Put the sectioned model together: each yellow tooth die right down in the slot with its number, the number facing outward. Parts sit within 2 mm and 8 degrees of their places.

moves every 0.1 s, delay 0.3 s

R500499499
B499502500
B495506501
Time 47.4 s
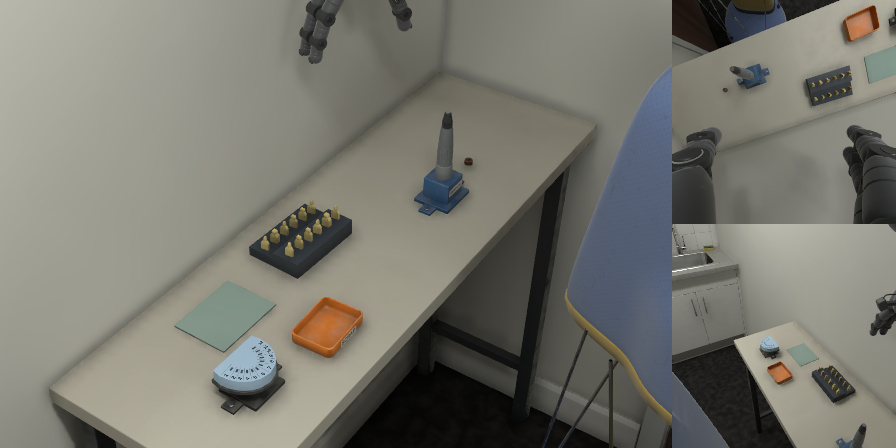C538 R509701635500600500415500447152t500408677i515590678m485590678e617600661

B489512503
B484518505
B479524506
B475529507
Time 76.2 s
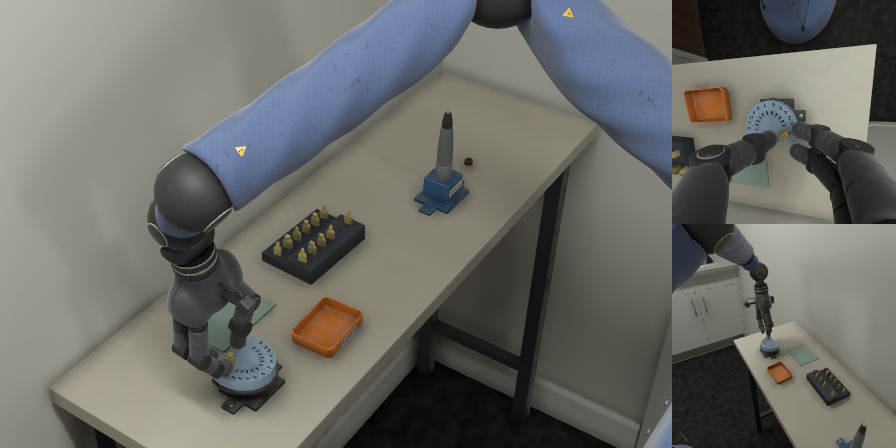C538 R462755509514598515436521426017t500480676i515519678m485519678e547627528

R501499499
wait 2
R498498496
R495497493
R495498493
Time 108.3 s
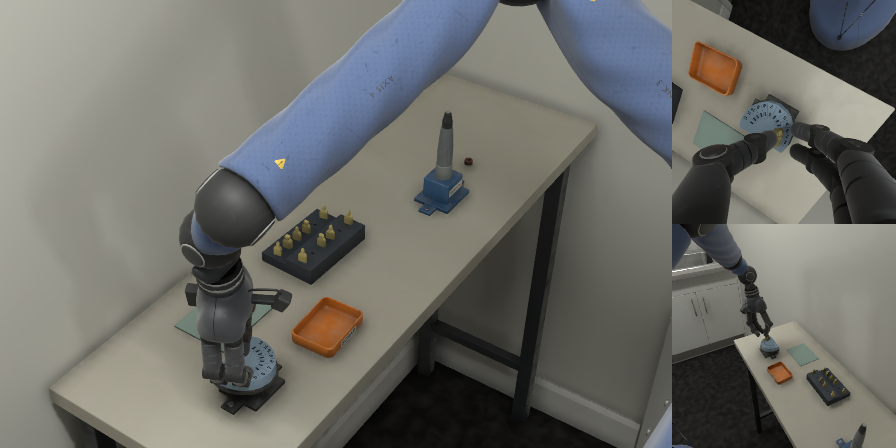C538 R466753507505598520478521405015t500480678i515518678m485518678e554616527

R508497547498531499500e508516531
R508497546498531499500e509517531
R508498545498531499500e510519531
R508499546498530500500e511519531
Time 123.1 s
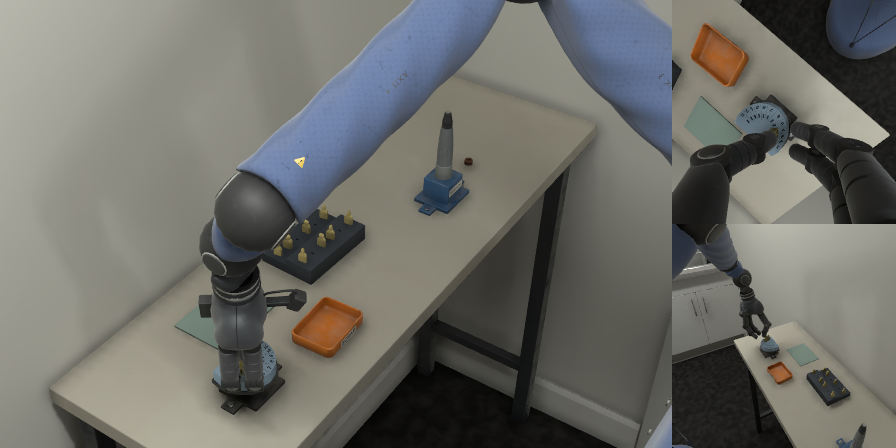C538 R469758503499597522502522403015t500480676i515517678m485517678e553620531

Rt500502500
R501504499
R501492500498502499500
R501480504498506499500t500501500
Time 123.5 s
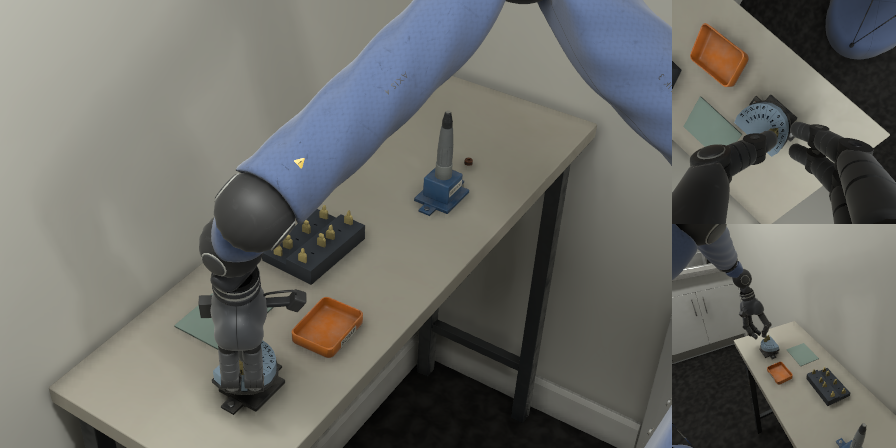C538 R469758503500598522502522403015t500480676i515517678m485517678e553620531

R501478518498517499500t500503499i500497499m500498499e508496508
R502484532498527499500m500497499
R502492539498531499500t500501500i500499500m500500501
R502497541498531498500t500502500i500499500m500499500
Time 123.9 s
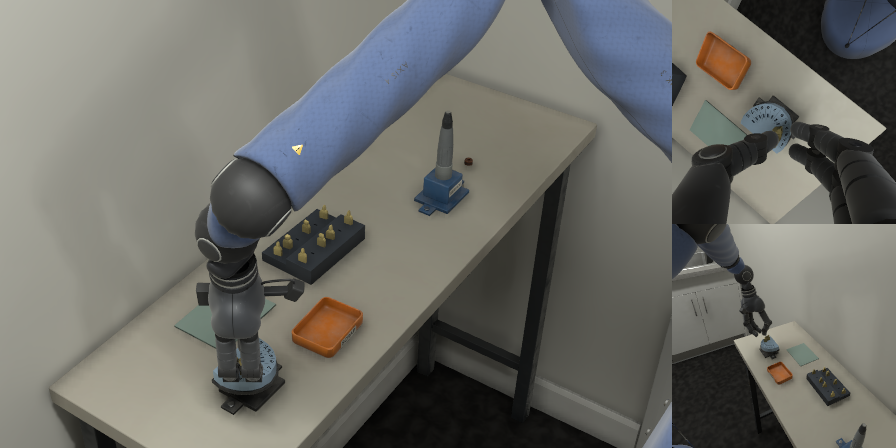C538 R469752507503598520490520403013t500482676i515517678m485517678e556618532

R502498541499532498500i500499500m500499500
R503498540499532499500t500499501i500500501m500500501e504509514
R503498540499531499500i500501501m500500501e506503510
R503497540498531500500e506510517
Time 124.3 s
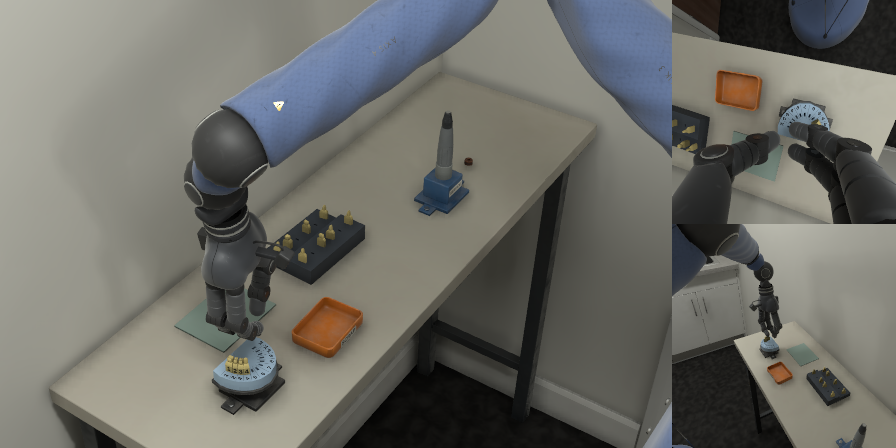C538 R470750525513598513447518417008t500485676i515515677m485516678e558625543

R502498540498531500500e507518525
R503500541498531500500e508521527
R503500541498531500500e510514522
R503499540498531501500e511509519
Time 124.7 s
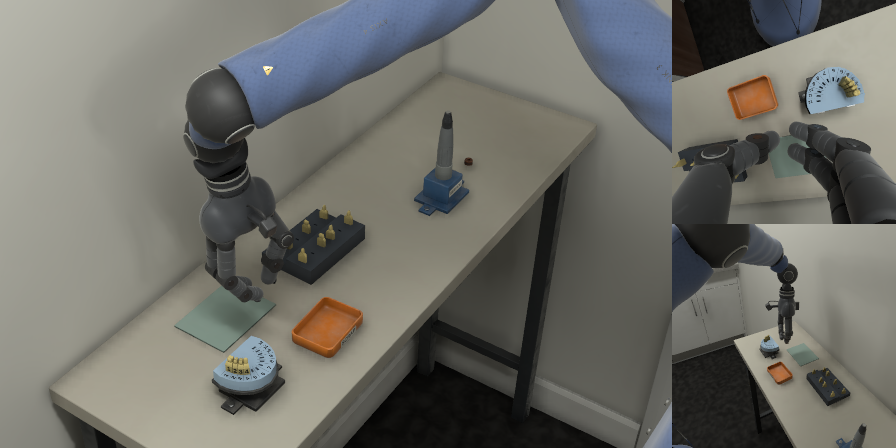C538 R472749543517598502414516451010t500483677i515516678m485516679e563628551

R503499539499531501500e513513522
R503501539499531501500e514521527
R504504540499532502500e516525531
R504507540499531502500e518526531
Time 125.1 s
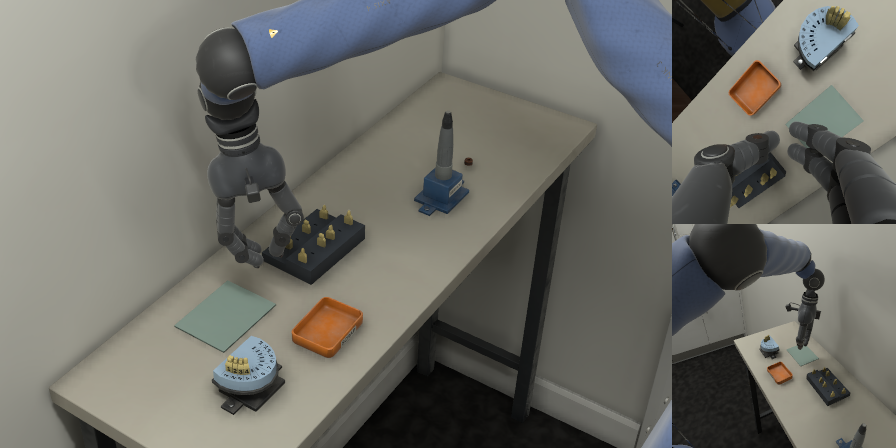C538 R473750561515598491401514495010t500483677i515516678m485516679e569633560

R503513535499530502500e517528529
R503518528499529502500
R502521517500522502500
R501519507500515501500
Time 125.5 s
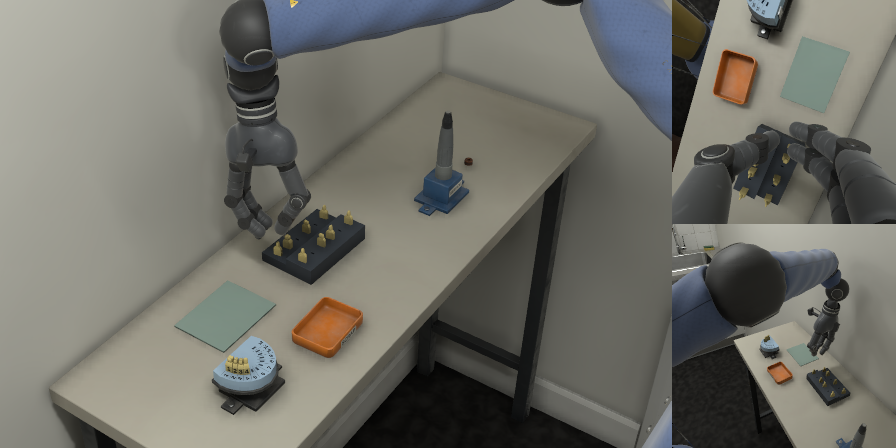C538 R475754578506598484410513541010t500483677i515516678m485516679e577643574

R500511500500508501500
hold
R500498499
hold
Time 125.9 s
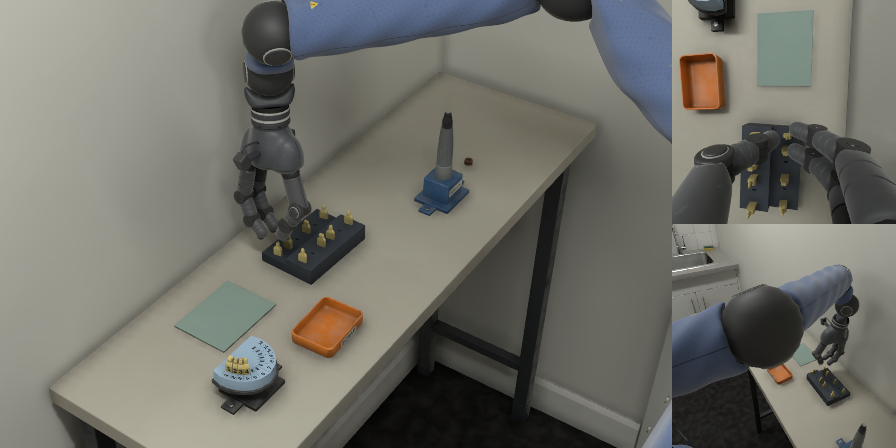C538 R475762583501598482423512562010t500483677i515516678m485516679e583652581

R500500499
R500505499
R500511499
R500512498
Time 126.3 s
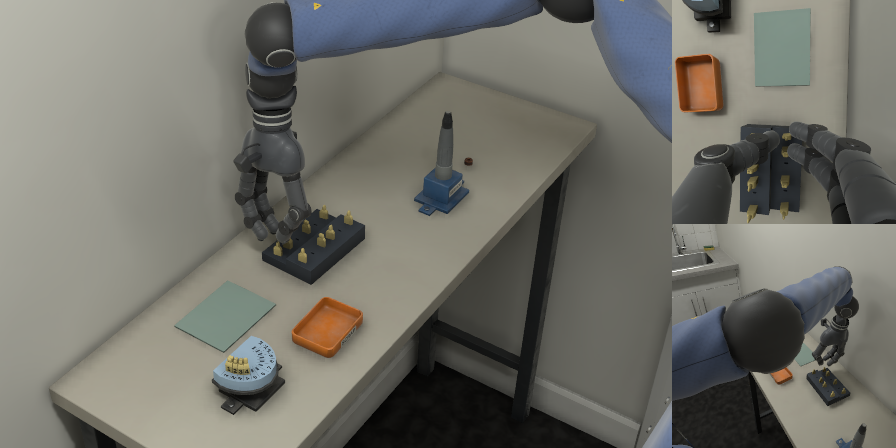C538 R475762583500598482423511562010t500483677i515516678m485516679e583652582

R500510498
R500508498
R500506499
R500504499e495502498
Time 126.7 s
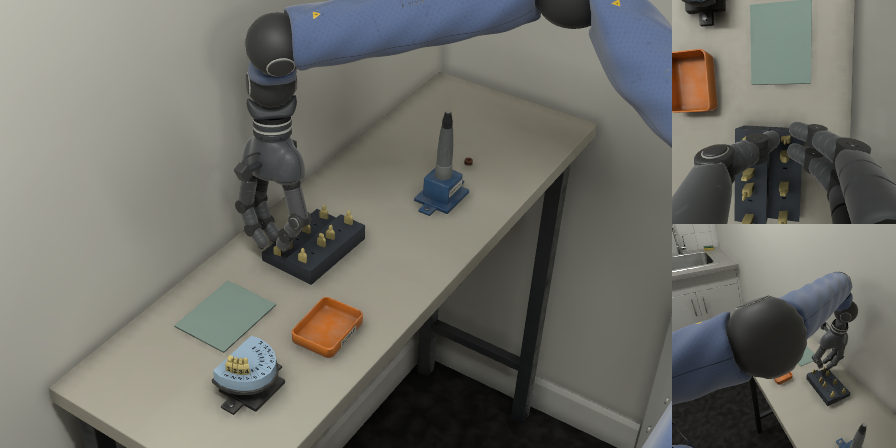C538 R475767583500598482423512562010t500483677i515516678m485516679e582656583

R500503499e495502498
R500502498
hold
hold
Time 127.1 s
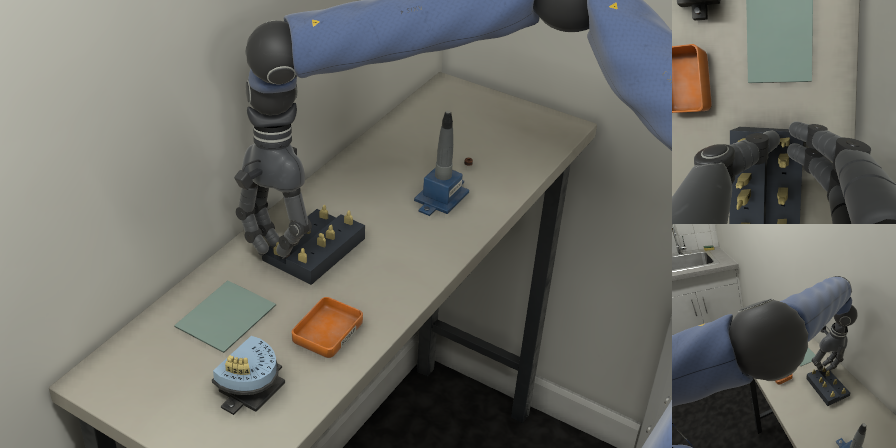C538 R475770583500598482422511562010t500483677i515516678m485516679e582656583

Rt500503500i500497500m500497500
Rt500503499i500497499m500497499
Rt500504499i500497499m500496499
Rt500505498i500497499m500496499
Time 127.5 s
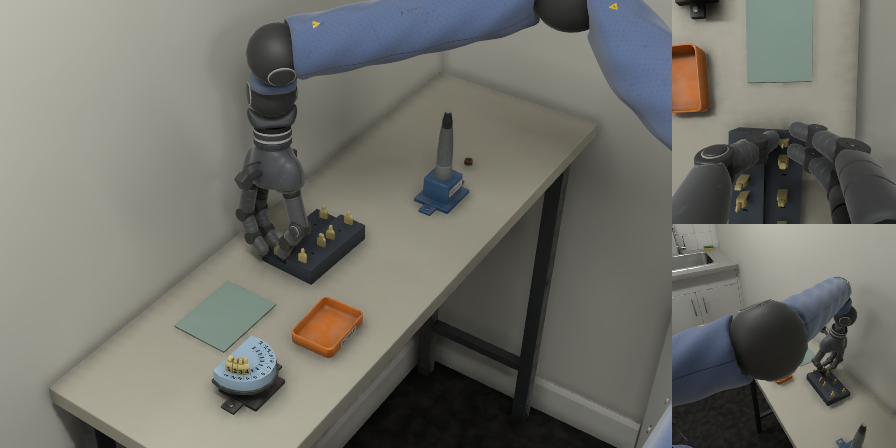C538 R475770583500598482422511562009t500483677i515515678m485515678e582657583

hold
Rt500503499
Rt500503499
R500498498
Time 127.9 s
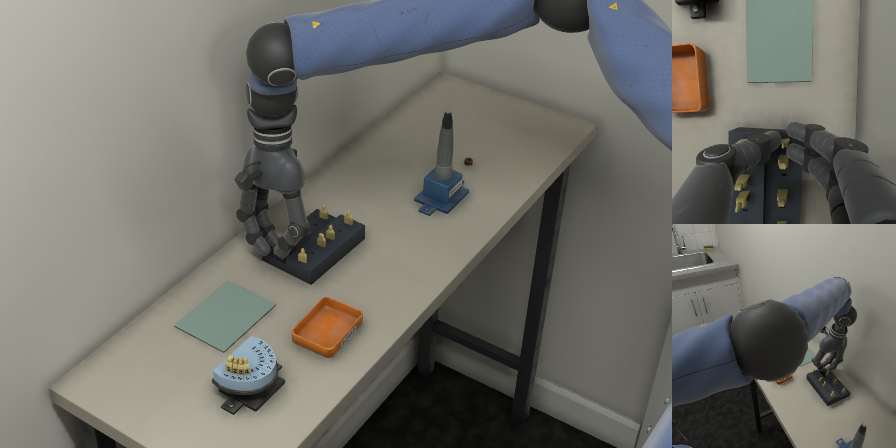C538 R475770583500598482422511562005t500486676i515511677m485514678e582657583

R500497498
R500496499
R500495499t500502499
Rm500495498
hold
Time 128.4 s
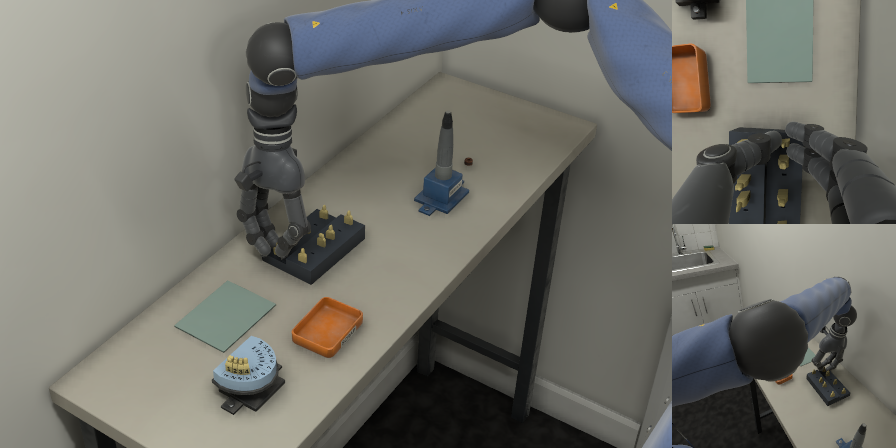C538 R475770583500598482422511562005t500486676i515511677m485515679e582656583

hold
R500496498
R500492498
R500486499
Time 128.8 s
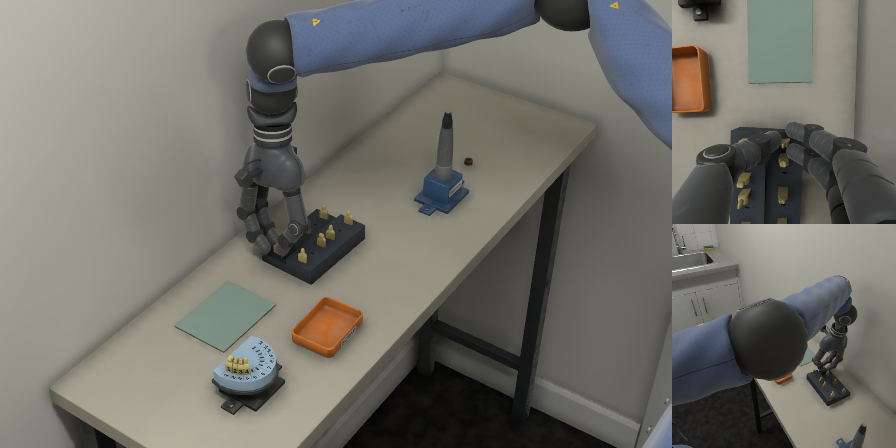C538 R475769583500598482423511562005t500485676i515511677m485514678e582656583

R500480498500498500500
R500473496500490499500
R500470492500482499500
R499471485500475500500e484473476
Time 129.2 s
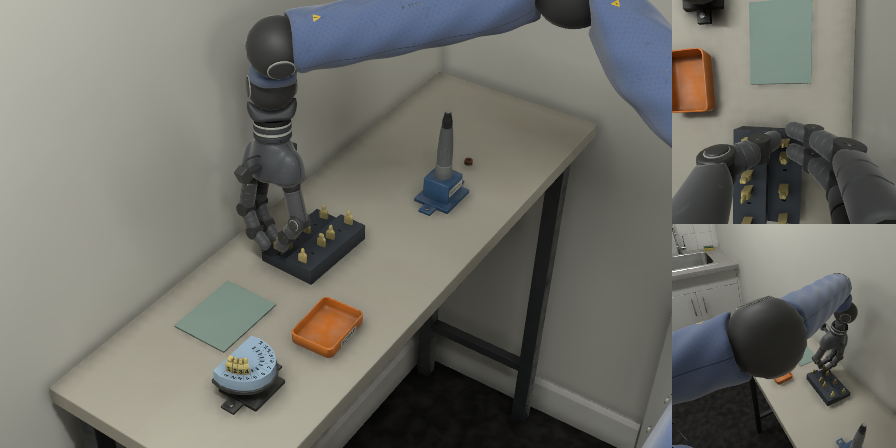C538 R475765583500598482422511562005t500485676i515511677m485514678e583653582

R499477478500471500500
R499482472500470500500
R498487469500471499500
R498491468500471499500
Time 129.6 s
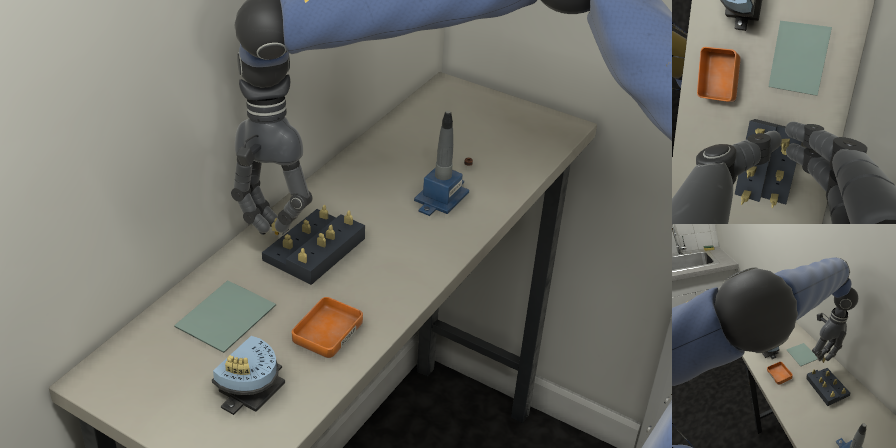C538 R475753579505598483407511536005t500485676i515511677m485514678e578641573

R499494466500470499500t500503499e482482473
R499496467500470499500e483482472
R499497466499470499500e483485472
R499498466499470500500e485487474
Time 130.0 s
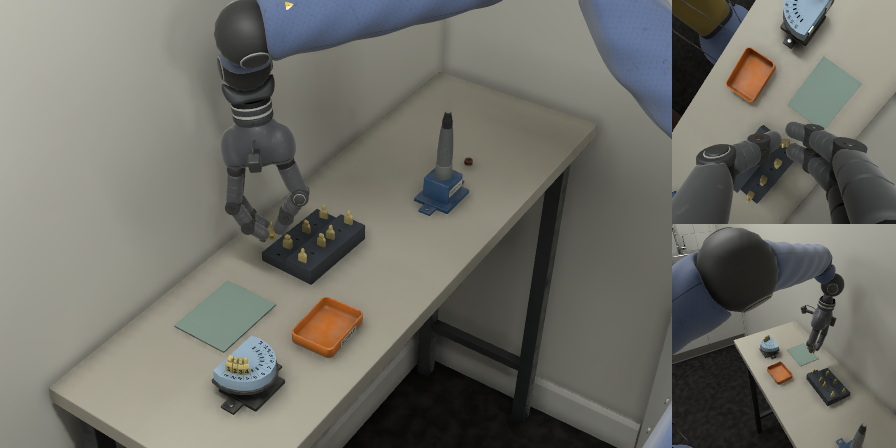C538 R474749566513598487401512492005t500485676i515511677m485514678e571632562

R499499466500471500500e486486473
R499499466500471500500
R498499466500470499500
R499499466500471499500
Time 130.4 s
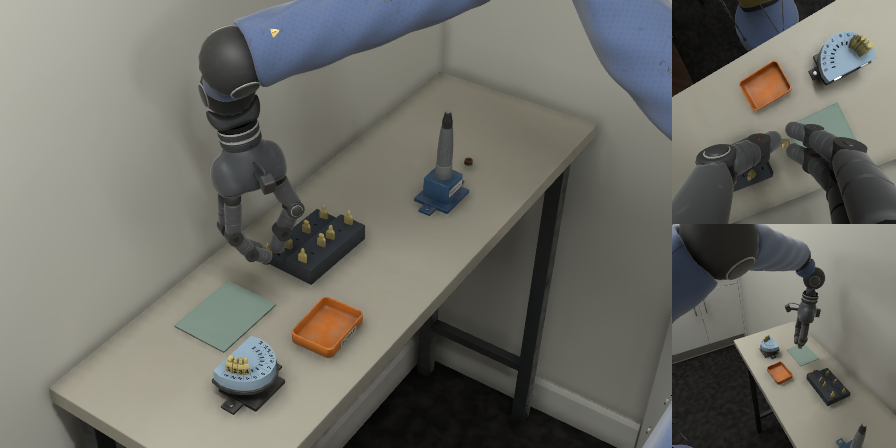C538 R474748552518598493415512449005t500485676i515511677m485514678e565625550

R499499465500471500500
R500499466500470500500e491486471
R500499467500470499500e491488471
R499501466500471499500e491497483
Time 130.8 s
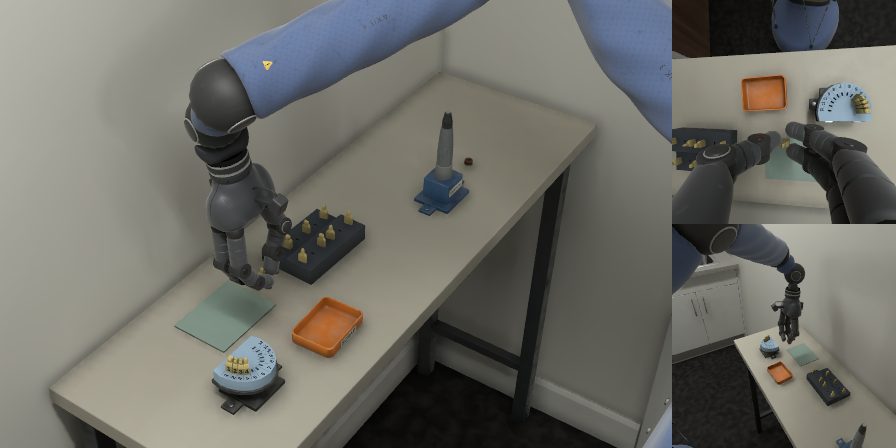C538 R473748538520598502446513417005t500485676i515511677m485514678e561618539

R499502466500471500500e492498487
R500504467500471500500e493494481
R500505468500471499500e493494479
R500511472500473499500e492505493
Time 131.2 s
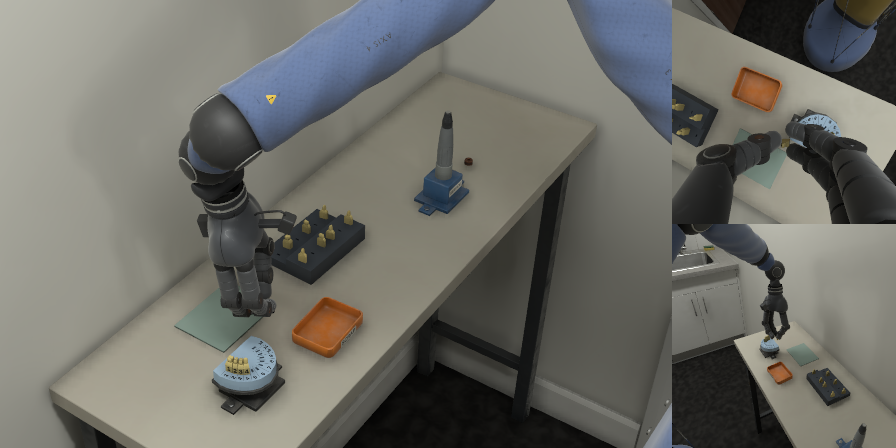C538 R473748524518598511488513402005t500485676i515511677m485514678e558614529

R500515479500477500500e492511503
R500517490500487500500e492511504
R500513496e493509503
R501507499t500502499e496507504
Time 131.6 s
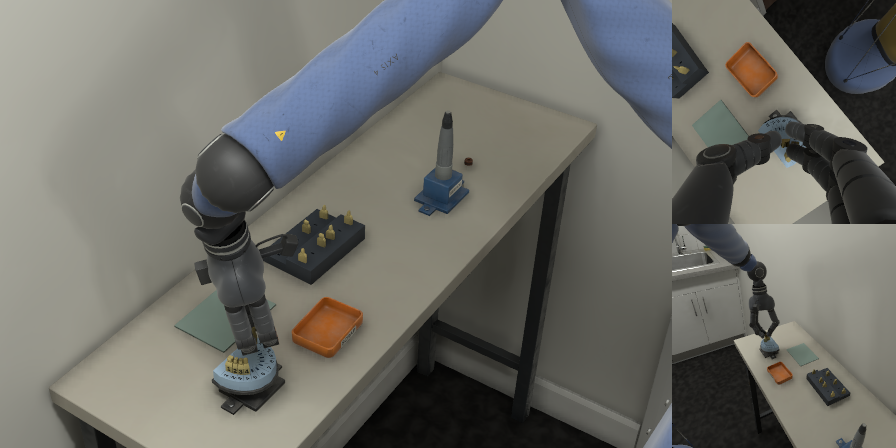C538 R472753511513598518530513406005t500485676i515511677m485514678e555614524

Re499503503
hold
R500499499
hold
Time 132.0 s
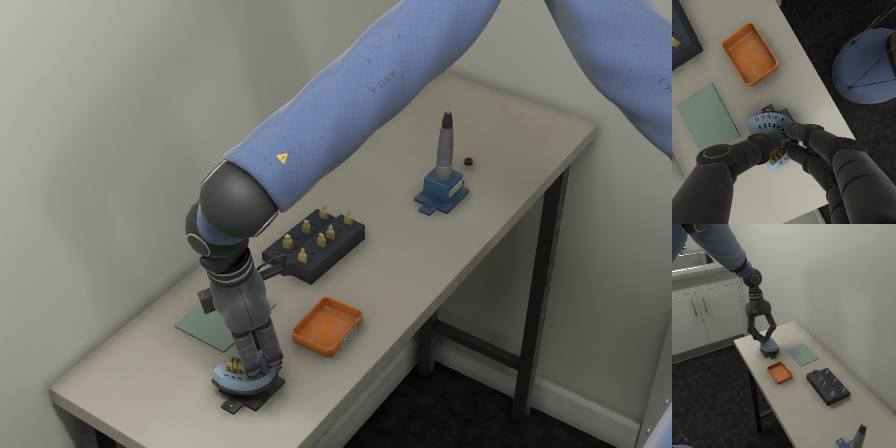C538 R472758510512598519537513408005t500485676i515511677m485514678e553616525

R498500498500499498500e494506498
R497501498501499497500e490510497
R498501498501499498500e491512501
R500501499e495511506
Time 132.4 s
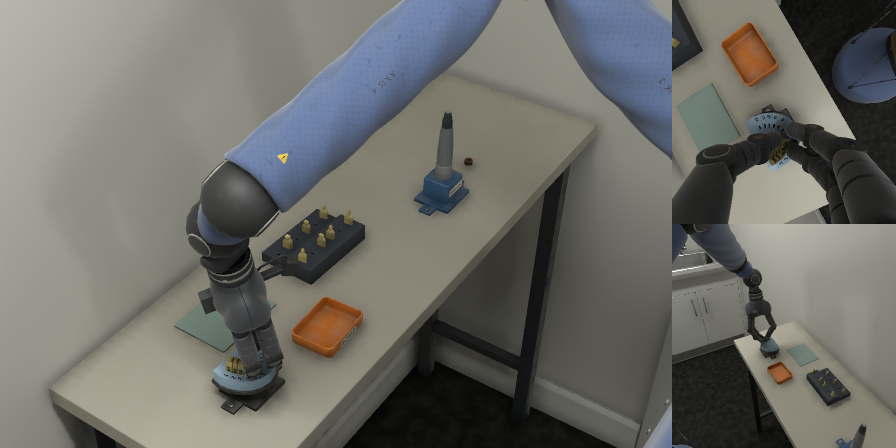C538 R472758510512597519537513408005t500485676i515511677m485514678e553616524

R501501499e496508505
R501501499
hold
R500501499
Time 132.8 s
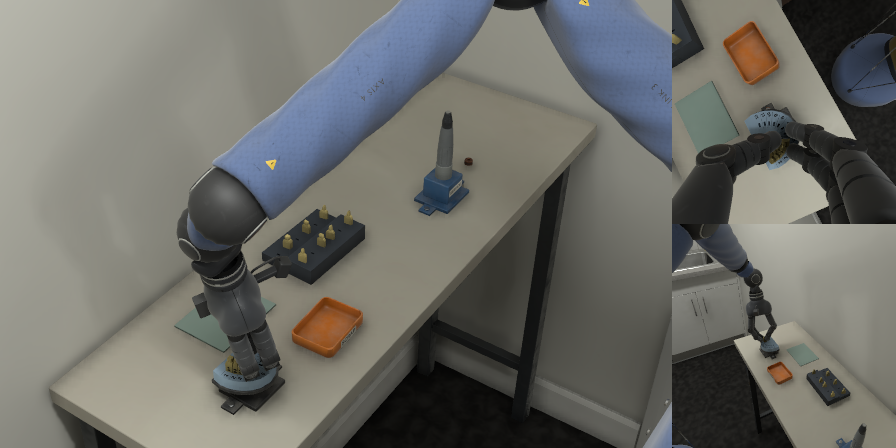C538 R471759510515597519539512409005t500485676i515511677m485514678e551620526

hold
hold
hold
hold
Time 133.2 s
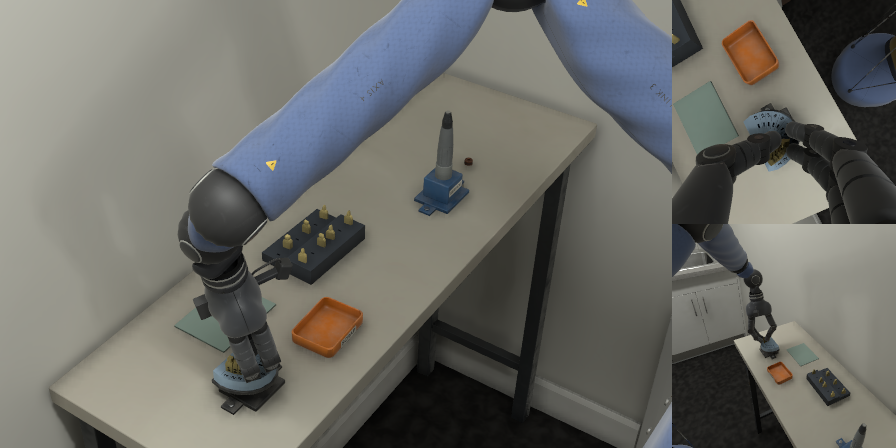C538 R471759510514597519539513409005t500485676i515511677m485514678e550620526

R501500499t500502500m500497499
Rt500501500m500499500
Rt500499500i500501500m500501500
R500500499t500498500i500503500m500502500
Rt500497500m500503500
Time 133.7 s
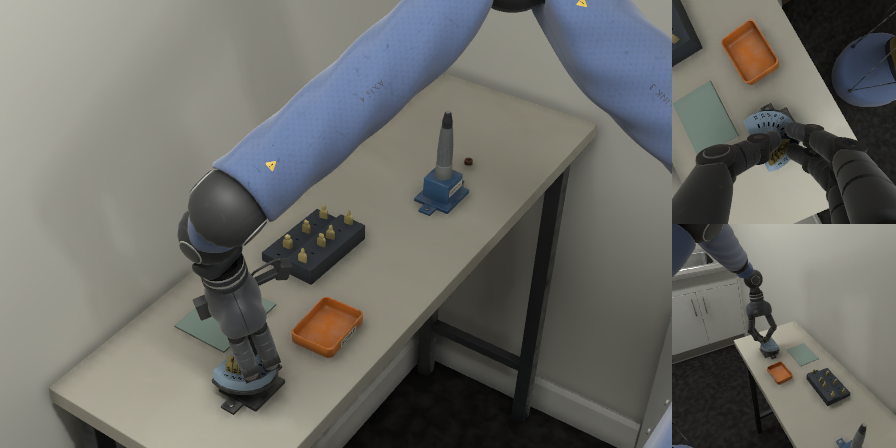C538 R471759510514597519539513409005t500485677i515511677m485514678e550620526

hold
hold
Ri500502501
Ri500503501
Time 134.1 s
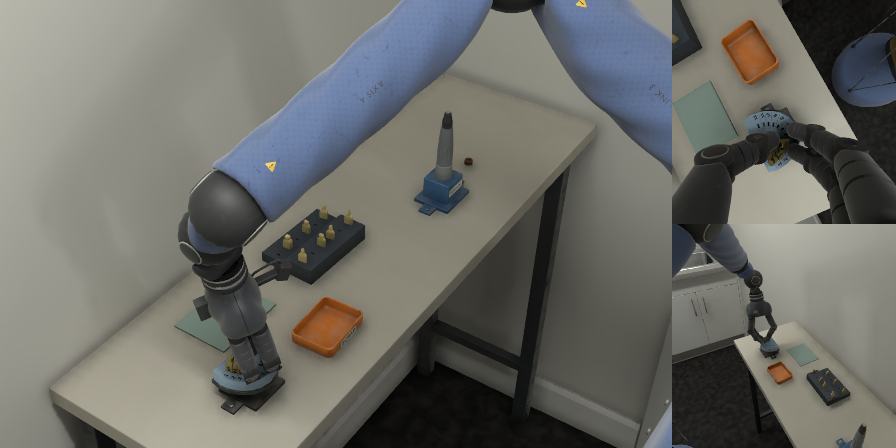C538 R471760510514597519539513409010t500482677i515514677m485516678e550620526

hold
R501497499
R501494499i500501500
R501492499500500502500i500501500
R501490499500500506500
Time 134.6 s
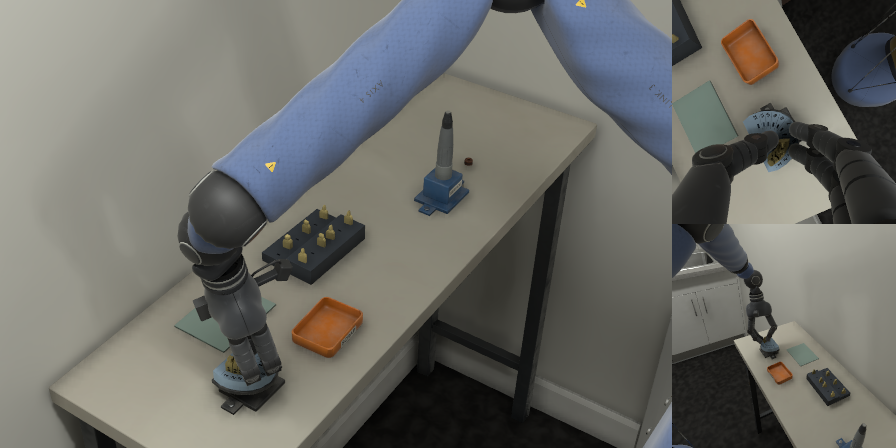C538 R471759510514597519539513409013t500482677i515516678m485517678e550620526

R502489499500500510500
R504491498500501513500
R504494496500501514500
R503496497500500509500
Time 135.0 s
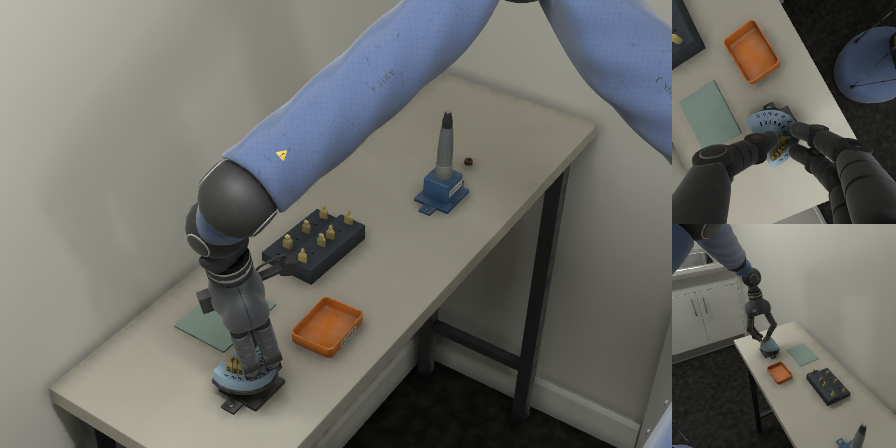C538 R471756510506598520537516409013t500482677i515517678m485517678e556617530

hold
hold
hold
R501499493
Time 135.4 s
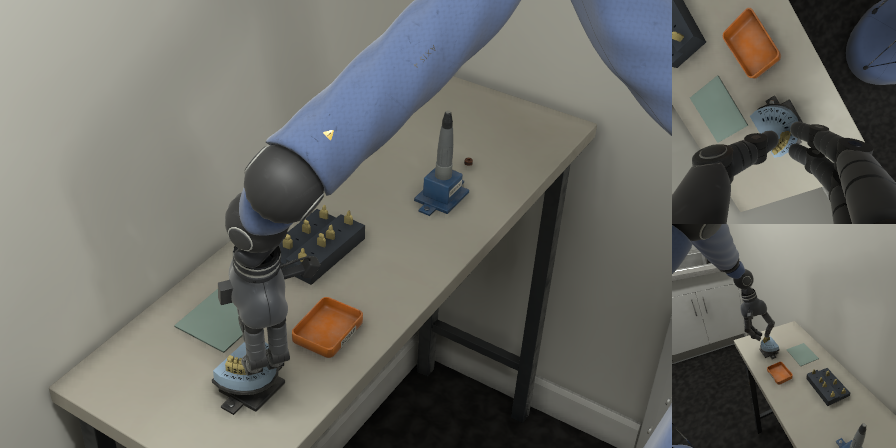C538 R472754509493598520535521409013t500482677i515517678m485517678e562615537

R502498488
R502498488
R502499491
R501501494
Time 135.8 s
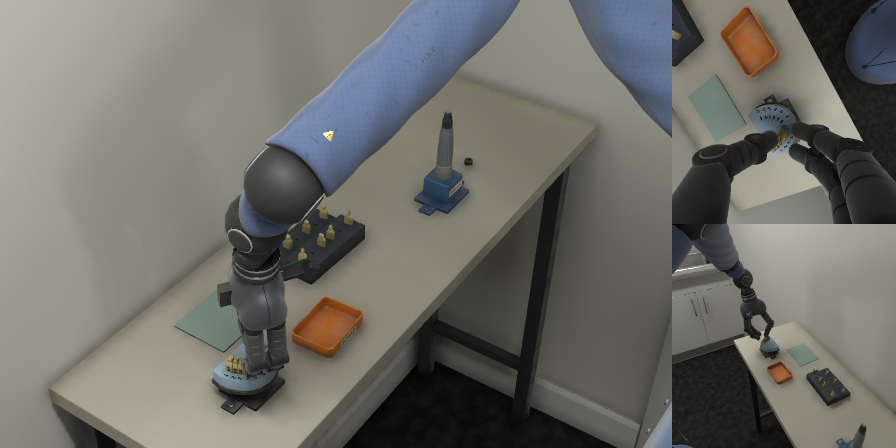C538 R472754507493598520534521408013t500482677i515517678m485517678e562615536

R500502497
R500503499
R500503499
R500503498
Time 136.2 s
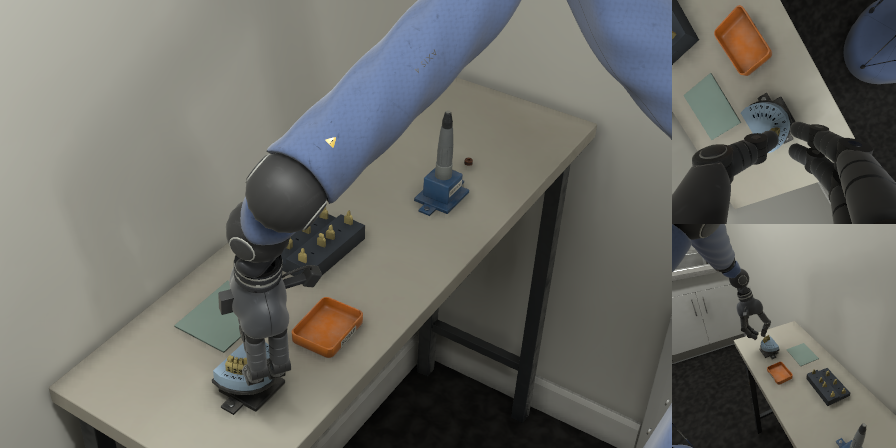C538 R473755504494598520535521408013t500482677i515517678m485517678e561615535

R500504498
R500506499e497503500
R500507500t500499500
R501507499
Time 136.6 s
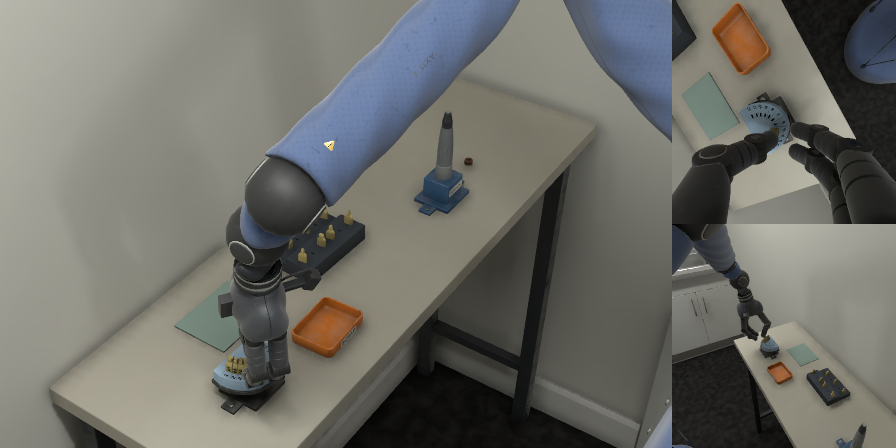C538 R472756504493598520534521409013t500482676i515517678m485517678e560616535

R501508499
R500508500t500499501
hold
Rt500499502
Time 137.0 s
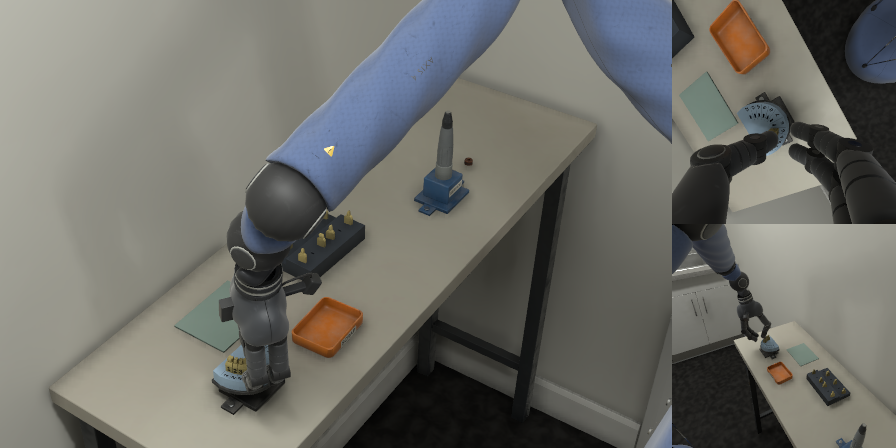C538 R473758504493598520534522409014t500481676i515517678m485517678e559617535

hold
R500504499499501499500
R501492500499502499500t500498502
R501480504498505499500
R504478516498516499500t500500501
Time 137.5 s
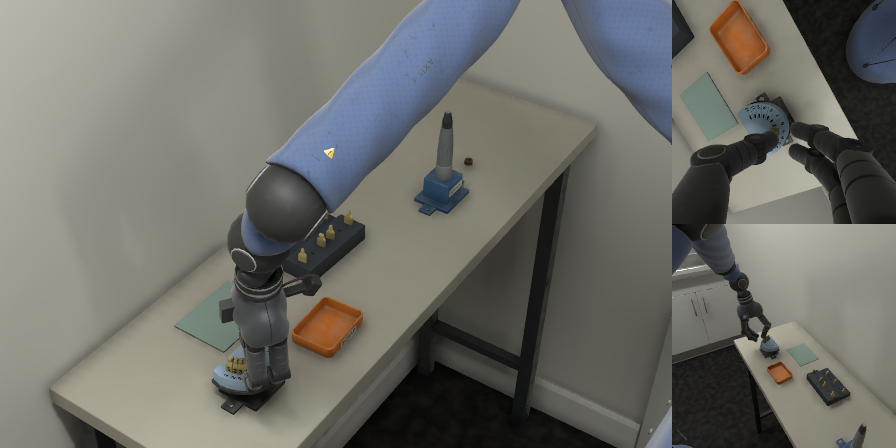C538 R472758504493598521534522409013t500482676i515517678m485517678e559617534

R508485527498526499500t500501500e510502516
R509492534497530499500t500501499e509507520
R510495536497531499500
R509497536498531499500
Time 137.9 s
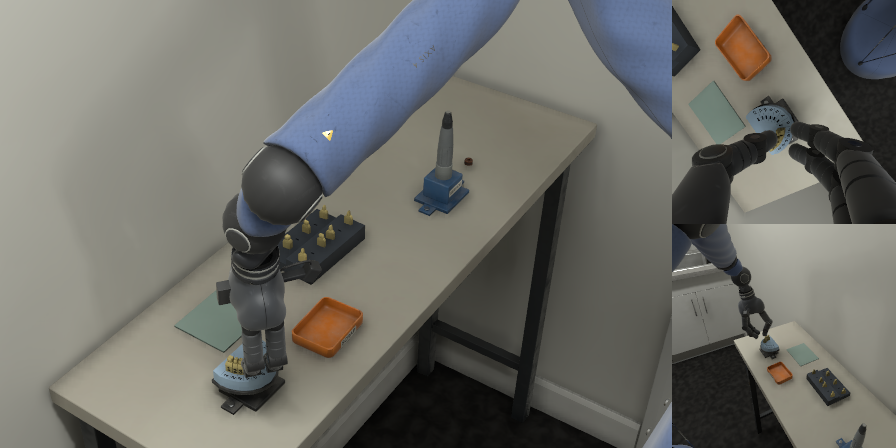C538 R474751509498598520518520404015t500480678i515517678m485517678e563615538

R509498536498531499500
R510499535498531500500e511514526
R510499535498530500500e513514525
R510498535498530500500e514515526
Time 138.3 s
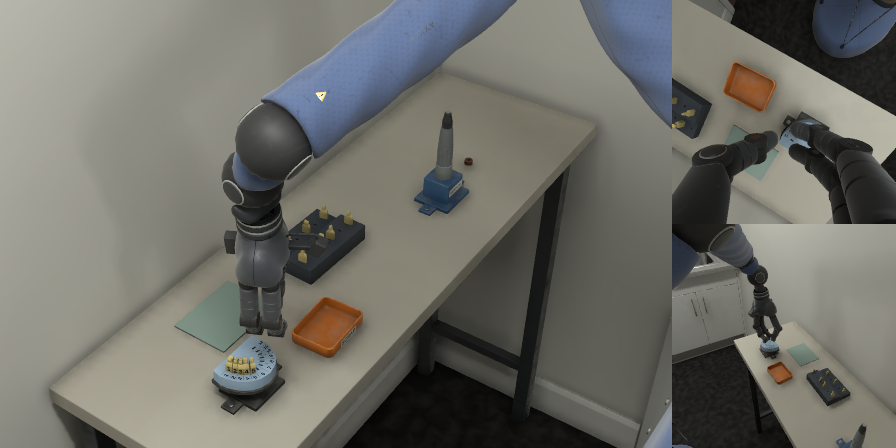C538 R478750525506599514472515405014t500481677i515517678m485517678e568621550

R509499535498531501500e516517528
R509498535498531501500e517516527
R510499535498530501500e518517527
R510498535499530502500e520514524
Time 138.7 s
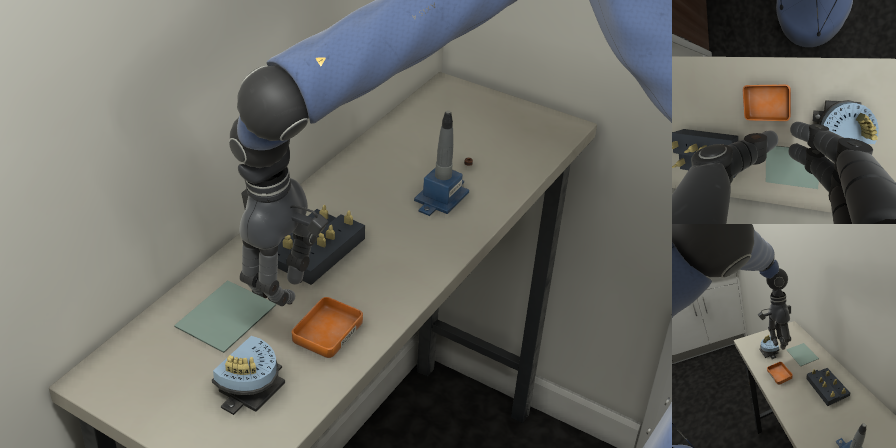C538 R483749541511599506432512428014t500481677i515517678m485517678e576626562

R510499535499530502500e521505517
R510499535499531502500e521504516
R510498535499531502500e523511521
R511501534499530502500e524517524
